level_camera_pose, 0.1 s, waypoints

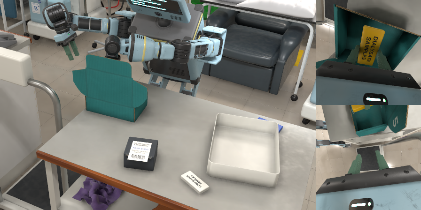R -357 898 1767, 35 93 -14, -35 -1 -94, 41. L -163 996 1667, 0 100 0, 96 0 -28, 49. Base. Camera 1114, 3 55 84, 100 -5 0
R411724692535593486465499406041 L459749667500600500596500472049 B500500500

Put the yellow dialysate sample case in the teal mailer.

L466749663500600500596500472044
